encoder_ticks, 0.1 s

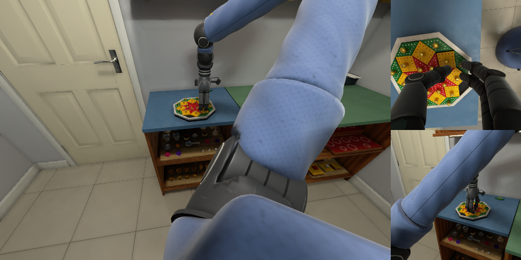R joints 16 134 -42 118 -53 27 -10, 374 -761 851, 0 0 -100, -43 90 0, 18, tips 0 -21 176, 15 20 178, -15 19 178. Torso joints 444. Base. Head -64 39. Camera 89 -84 1270, 34 -69 -63, -90 -44 0
2234,3569,1576,3396,1450,2360,1933,18,0,-21,176,15,20,178,-15,19,178,444,0,0,2048,1323,2492

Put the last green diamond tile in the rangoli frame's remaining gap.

2210,3554,1580,3334,1442,2379,1927,18,0,-21,176,15,20,178,-15,20,178,444,0,0,2048,1324,2492
